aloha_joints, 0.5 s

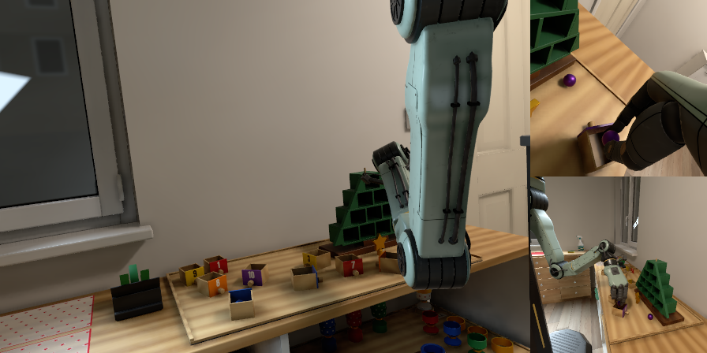R joints 90 12 110 -29 -96 42, -5 -523 82, -1 -1 -100, -79 -62 1, 6, tips 20 39 149, 21 75 150, 8 53 83, -13 49 73. Torso joints 618. Base. Camera 256 514 391, 15 -98 -10, -99 -14 -10
[1.570, 0.206, 1.922, -0.500, -1.670, 0.737, 0.05, 0.020, 0.039, 0.149, 0.021, 0.075, 0.150, 0.008, 0.053, 0.083, -0.013, 0.049, 0.073, 0.618, 0.000, 0.000, 0.000]

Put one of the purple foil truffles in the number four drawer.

[1.572, 0.187, 1.880, -0.488, -1.620, 0.756, 0.00, 0.020, 0.043, 0.148, 0.022, 0.070, 0.149, 0.008, 0.053, 0.083, -0.013, 0.049, 0.073, 0.618, 0.000, 0.000, 0.000]
